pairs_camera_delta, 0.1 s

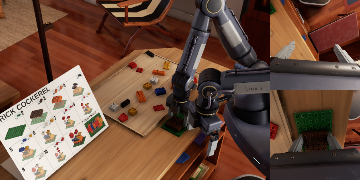R 188 134 1510, -1 77 64, 79 39 -47, 63. L 208 155 1100, -1 77 64, 38 59 -71, 110. Base. Camera 1084, 1 -77 -64

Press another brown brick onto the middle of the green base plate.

R: position x=+1 y=+0 z=+0 rotation rx=+0.0 ry=+0.1 rz=+0.0 grip=+11 | L: position x=-1 y=-1 z=-1 rotation rx=+0.0 ry=+0.0 rz=+0.1 | base forward=+0 left=+0 turn_left=+0.0
